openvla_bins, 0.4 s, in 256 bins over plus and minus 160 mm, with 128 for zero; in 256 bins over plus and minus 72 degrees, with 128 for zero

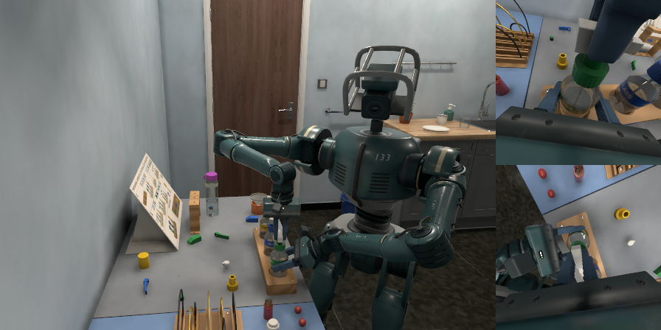R 101 221 1118, -1 95 33, -100 -2 2, 15. L 95 314 1153, -87 40 30, 16 -34 93, 57. Base. Camera 753, 1 -94 -33

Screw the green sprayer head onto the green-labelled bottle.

128 128 128 128 152 137 0 128 128 128 128 128 128 110 128 128 128
